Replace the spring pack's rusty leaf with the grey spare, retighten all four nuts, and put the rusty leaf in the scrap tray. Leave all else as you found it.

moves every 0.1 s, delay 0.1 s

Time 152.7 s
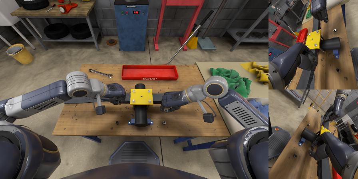C556 R544623304500600500400500510006t515532624i516560625m506545563r489543555l478542551e622588250 L480618313500600500411500454006t515468624i515440626m507455563r490457556l478458551e383579278 E500556

R519521493500497500500e498502477 L479520478500518500500
R520524494500497500500 L477525478500518500500
R521528494500497500500 L476532479500517500500
R522531494 L475537481500516500500
R521532494 L477541487500513500500
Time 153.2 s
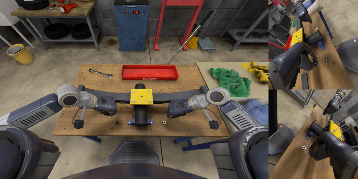C556 R556638301499600500400499505006t515532624i516560625m506545563r489543555l478542551e619591237 L468634302501600500401501485006t515468624i515440626m507455563r490457556l478458551e378581256 E500556

R519532494 L479543493500510501500
R514530496e498499492 L484539496500507501500
R509527497e505490501 L490533498500505500500
R505521497e506489504 L495524499
R502514498e504494504 L498515499
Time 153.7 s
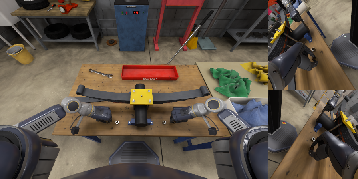C556 R562654299500600500400500504006t515532624i516560625m506545563r489543555l478542551e619590233 L460654300501600500400501497006t515468624i515440626m507455563r490457556l478458551e380586250 E500556

R500506499 L499507499
hold
R500499499
hold
Rt502508498i501492497 Lt501492498i501509497
Rt500503499i500497499 Lt500497499i500503499
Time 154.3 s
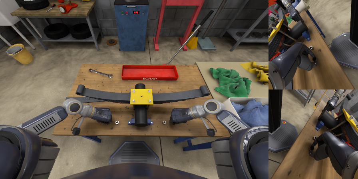C556 R563655299500600500400500505006t515532624i516560625m506545563r489543555l478542551e619589233 L460655300500600500400500497006t515468624i515440626m507455563r490457556l478458551e380587250 E500556

Rt500499500i500501500 L499499499t500501500i500499500
Rt500498500i500502500 Lt500502500i500498500
Rt500497500i500503500 Lt500503500i500497500
Rt500496500i500504500 Lt500504500i499496500
Rt500488500i500513500m500499505r500498504l501498503 Lt500511500i500488500m500501505r500500503l500501503
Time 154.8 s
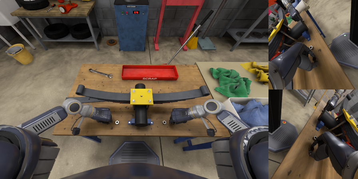C556 R563655299500600500400500505011t515529624i516563625m506545563r489543555l478542551e619589233 L460655300500600500400500497010t515471624i515437626m507455563r490457556l478458551e380587250 E500556

Rt500487500i500515500m500499504l500499503 Lt500515500i500484499m500501504r500501504
Rt500489500m500498508r500498507l501498505 Lt500511500m499501508r500502507l501502506
Rm500500506r500500504l500499503 Lt500506500m499501507r500501504l500501503
Rm500500506r500500503l500500502 Li500498500r499499504
Rr500500502l500500502 Lm500500504r500500502l500500502
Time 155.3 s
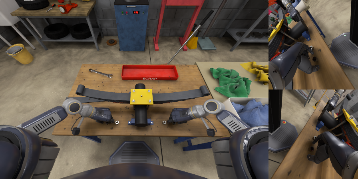C556 R563655299500600500400500505031t515515624i515579625m506543571r490541562l478540556e619589233 L460655300500600500400500497032t515485624i515420625m506457572r490459562l478460556e380587250 E500556

Rr500500502 Lr500500502
Rm500500501r500500502
Rr500500502l501500502 Lr500501501l500500502
R500499499 Lr500501501
L500499499
Rr500499501l500499501 Lr500500501l501500501
R500498500 L500498500r500500501
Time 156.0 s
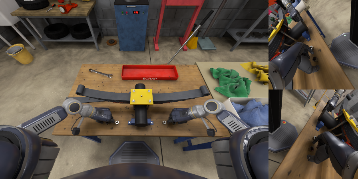C556 R563655299500600500400500505032t515514624i515579625m506543574r490541566l479539559e619589233 L460655300500600500400500497032t515486624i515420625m506456574r490460565l478460559e380587250 E500556

R500491500 L500491500
R499482500 L500482500
R499469500500502500500 L500469501501498500500e494484501
R499458502501504500500 L501458502501495500500
R499453505502506500500 L501453505501493500500
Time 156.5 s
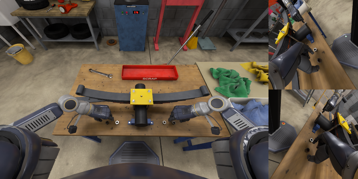C556 R562645300500600500400500507032t515514624i515579625m506543574r490540566l478539560e621586233 L460645301500600501400500495032t515486624i515420625m506456574r490460566l479460560e379583250 E500556

R499452509502508500500e507483503 L500452509502492500500
R501454516502511500500e508482508 L498453516503489500500
R502458522503514500500e507484510 L497457522503486500500
R504465525503516500500 L496465525503484500500
R505472526504517500500 L496472525504483501500
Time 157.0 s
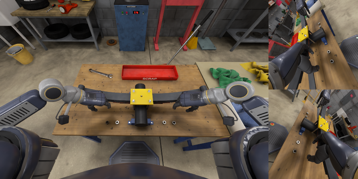C556 R563618310501600505405500530032t515514624i516579625m506543574r490540566l478539560e625576236 L459618311499600506404501471032t515486624i515420625m506456574r490460566l479460560e375572253 E500556

R505480524504518499500 L495479524504483501500
R505485522504517499500 L494486521504483501500e498487506
R506489520504517499500 L494491519504483501500e499486507
R507492517504518498500 L494493517504483502500e499489508
R506494515504518497500 L494495515504483502500e501494509
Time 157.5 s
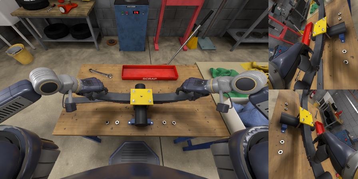C556 R567610323506599511420499560032t515514624i516579625m506543574r490540566l478539560e627571239 L456611323493599511419501442032t515486624i515420625m506456574r490460566l479460560e375564257 E500556

R505495513504517497500 L494497513504483502500
R505497510503517498500e502489505 L494498511503482502500
R506497508503517498500 L494499509503482503500
R506497505503517497500 L495499506503483503500
R505498502503517497500 L495499503503483503500
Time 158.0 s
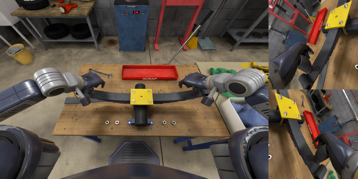C556 R570609329516598513443498582032t515514624i516579625m506543574r490540566l478539560e628566242 L452610329484598513442502418032t515486624i515420625m506456574r490460566l479460560e376564264 E500556

R505499500503517497500 L495498500503483503500
R505499498502518497500 L495497498502483503500
R505499496502518496500 L496497496502482504500
R505499496502517496500 L496498496502482504500
R506499496501517496500e501497520 L495498496501483504500e511495529
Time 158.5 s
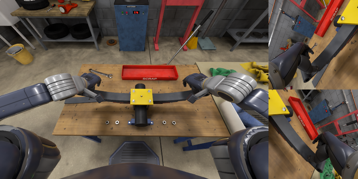C556 R574608328526596511473497596032t515514624i516579625m506543574r490540566l478539560e628567247 L449609329474596511472503404032t515486624i515420625m506456574r490460566l479460560e379565276 E500556

R505499495501517496500e500496523 L495497496501483504500e512492531
R505498496501516497500e499498523 L496497496501484504500
R504498496501513497500e498497522 L497498497501487503500
R502499497500508498500 L498499498501492502500
R500500498500503499500 L499499498500497501500
